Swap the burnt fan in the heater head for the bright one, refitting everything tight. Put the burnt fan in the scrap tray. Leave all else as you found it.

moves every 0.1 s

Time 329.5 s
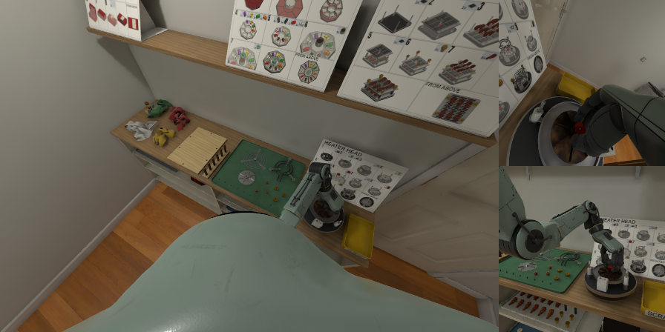C556 R603713327500600500571500429022t519533649i531574650m509573650r487549579e526661277

R499500500500490500500i499494498
R499500500500481500500i499494498r500500496
R499500499500471500500t501510498i499493498m500496498r500500497
R500500499500464500500t500511497i499493498m500495498r500500497
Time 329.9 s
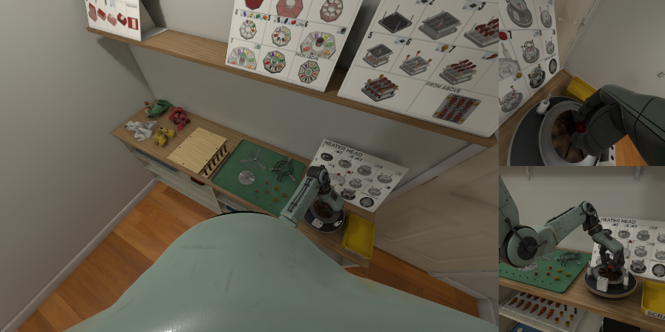C556 R602713327500600500587500451018t521536648i531573650m507574649r487549575e522664270

R500500499500462500500t500512497i499492498r500500497
R499500499501463499500t499513497m500495498r500501497
R500500499501465499500i498492498r500501497
R500500499501467500500r500501497
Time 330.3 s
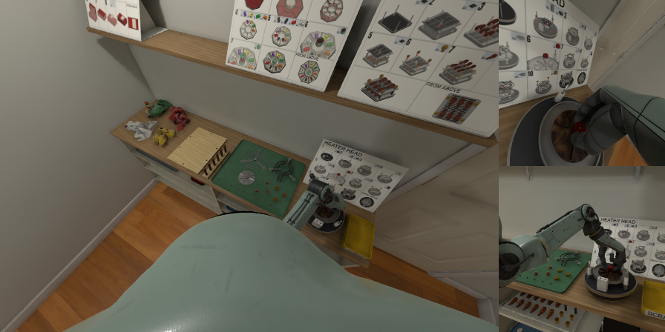C556 R602713327500600499600500505018t521536648i532573650m508573649r487550571e515668258

R500500499501469500500
R500500499501470500500r500501497
R500500500500470500500
R500500500500471500500
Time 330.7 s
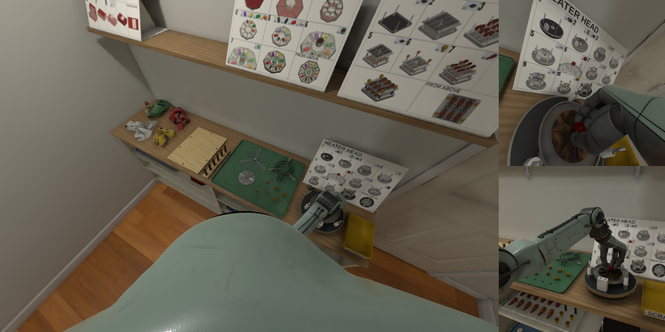C556 R602713327500600499587501549018t521537648i531573650m508573649r487551568e514668254

R500500499501471500500
R500500499501471500500
R501500500500471500500
R501500500500471500500
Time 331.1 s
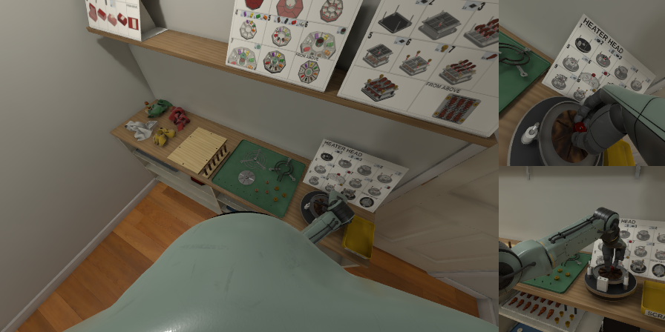C556 R602713327501600500557500582018t520537648i531573650m508573649r487551567e518668254

R500500500500470501500
R501500500500467501500
R501500500500464501500
R500500500500462501500t499513496r500501500
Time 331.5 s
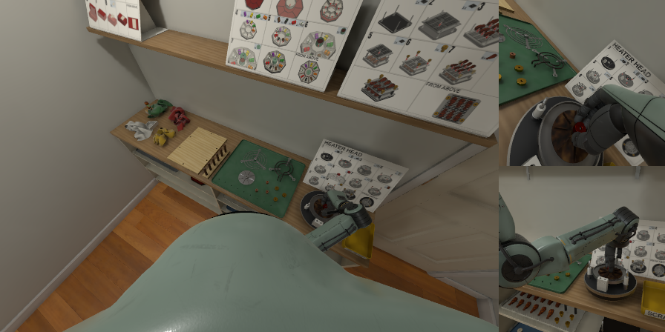C556 R602713327501600500511500599018t520536648i531573650m508573649r487551567e528665257

R501500500500461501500
R501500500500461501500
R501500500500462501500
R501499500500467501500
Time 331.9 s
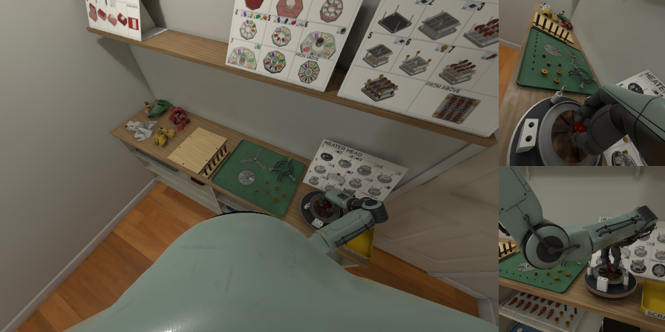C556 R603713327501600501454500589018t519536648i531572650m508573649r487552567e544658264

R500499500499473501500
R500499501499484501500
R500498501
R500497500
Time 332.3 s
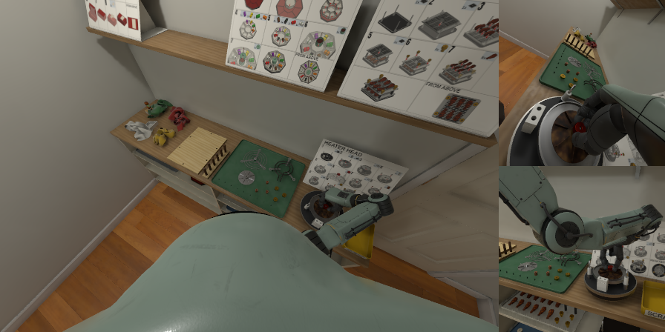C556 R602713327500600500433500574018t519537648i531572650m508574649r487552567e550653268

R500497500
R500498501
hold
hold
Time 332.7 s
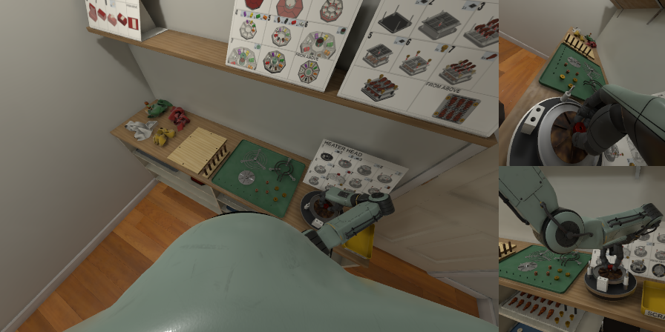C556 R602712327500600500433500574018t519537648i531572650m508574649r487552567e551653268

hold
hold
R500492500
R500482500
R500472500
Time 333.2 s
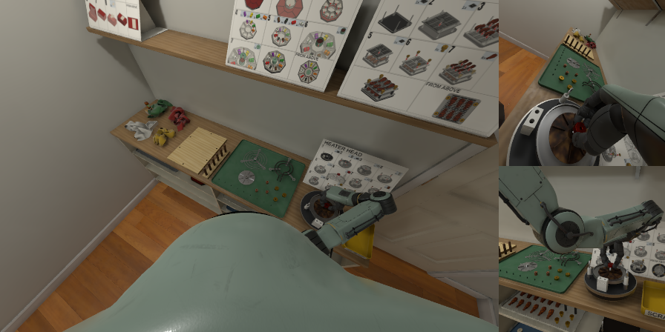C556 R602708327500600500433500574018t519537648i531572650m508574649r487552567e551653268

R498466501500501500500
R488468506500508500500
R475475513500516500500
R462487520499523500500
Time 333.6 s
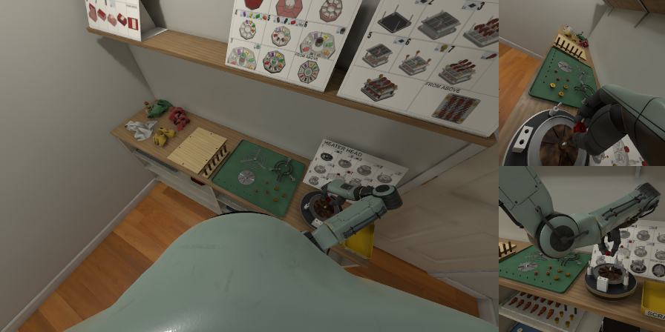C556 R597695330501600500443500582018t518537648i531572650m508574649r487552567e545656267

R454496524500529501500
R450502526500532501500
R451506525500532500500
R455515524501530500500
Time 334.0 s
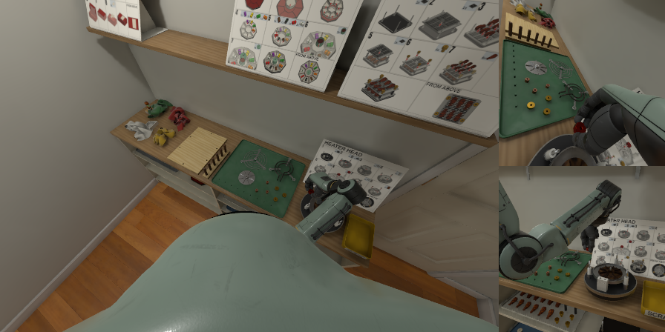C556 R577695341500600499485501599018t518537648i531572650m508574649r487552567e524665261

R459525522502527500500
R465536518501523500500
R470542515501519500500
R475541512501516500500
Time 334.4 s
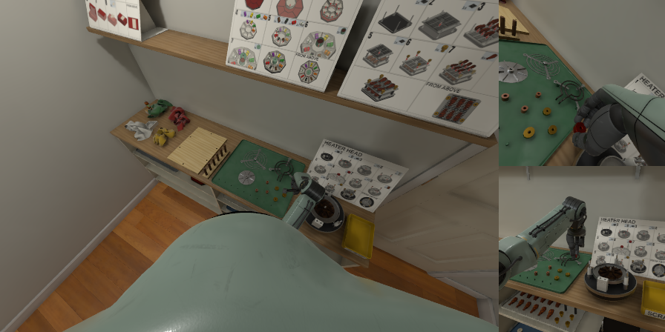C556 R562709349500600499521501598018t518537648i531572650m508574649r487552567e509669253

R480537510501513499500
R486527507501509499500
R491518504501506500500
R496509502
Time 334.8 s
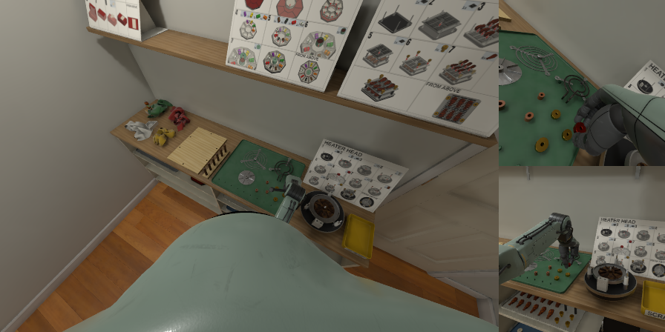C556 R555721352500600500535500594018t518537648i531572650m508574649r487552567e505669249

hold
R499501500
hold
Rt502512497i498492497
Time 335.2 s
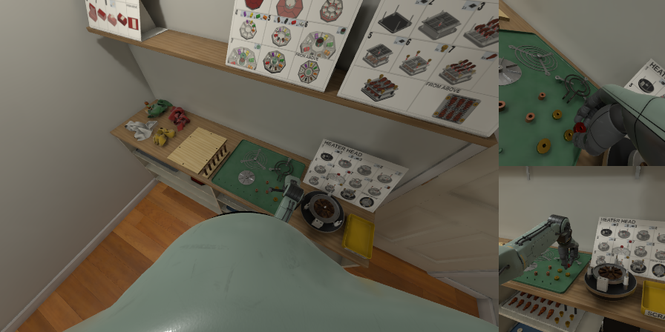C556 R555722353500600500536500593018t518537648i531572650m508574649r487552567e505669249

hold
hold
R500508500
R500515500
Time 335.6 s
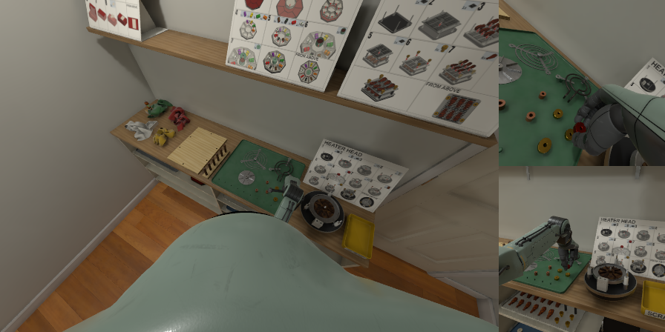C556 R555724353500600500536500593018t519536648i531572650m508574649r487552567e505669249

R500518500
R500517500
R500514500
R500510500
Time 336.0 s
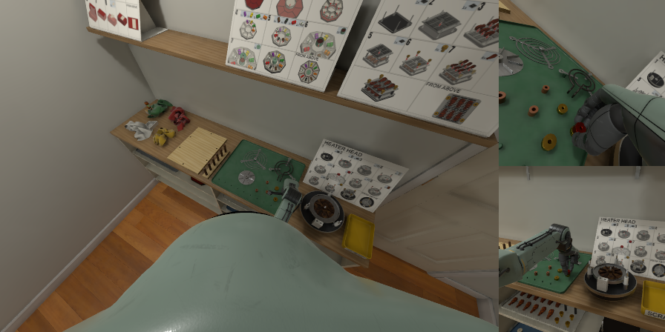C556 R555731353500600500535500593018t519536648i531572650m508574649r487552567e505669249

R500505500
hold
hold
Rt500510498i499494499m501496499
Rt500503499i500498499m500499499
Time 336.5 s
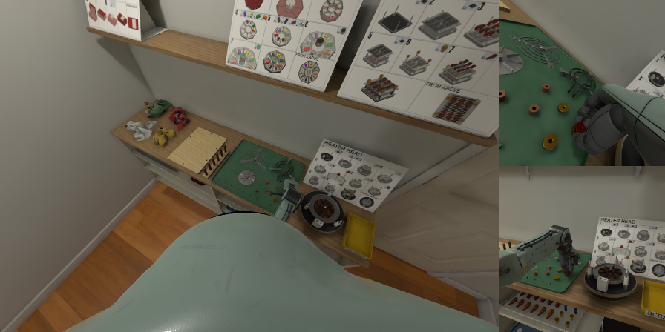C556 R555732353500600500536500593018t519536648i531572650m508574649r487552567e505669249

Rt500499500i500500499m500501500
Ri500501500
Rm500501500
R500499500t500499500i500501500m500501500
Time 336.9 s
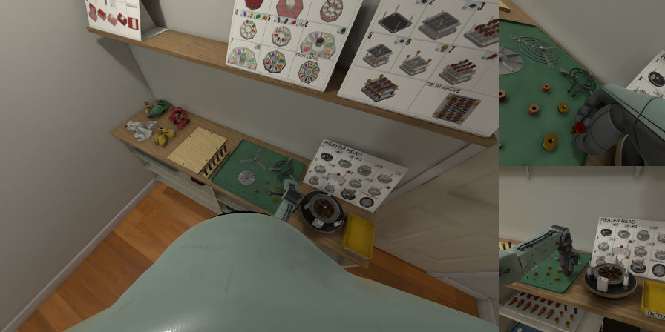C556 R555732353500600500536500593021t519534648i531574650m508576650r487552567e505669249

R500493500t500497500i499503500m500503500
R500486500t500494500i499509500m500507500r500499503
R500484500m500506500r500499506
R499486500t501498500i500505500r500499506
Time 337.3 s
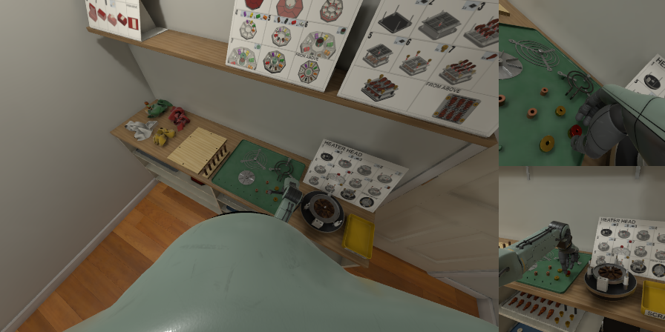C556 R555727353500600500536500593033t519529649i530581650m508582650r487551570e505669249

R500491500r500499507
Rr500499506
R500500500t500501500r500498505
hold
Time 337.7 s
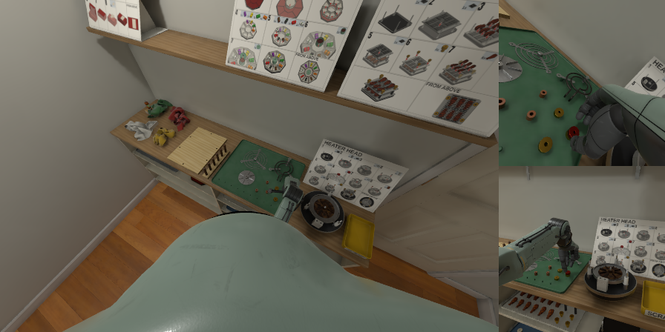C556 R555725353500600500536500593034t519530648i530582650m508583650r487549578e505669249

hold
hold
Rt500499500i500502500m500499500
Rt500490502i499512502m500491495
Rt500475502i496528502m499475474
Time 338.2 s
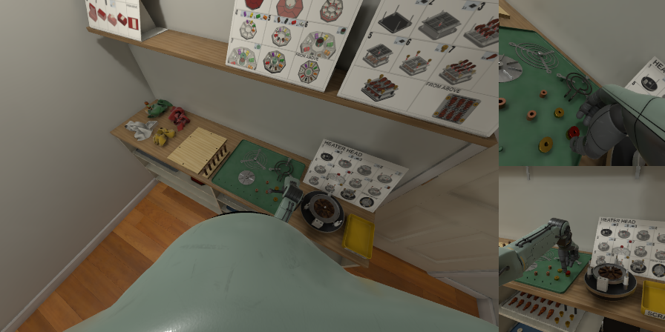C556 R554725353500600500536500593040t519524650i530590652m508576646r487548579e505669249

Rt500464500i491535499m499474456
Rt500467497i491529496m499484453
Rm501493472
Rm501498489
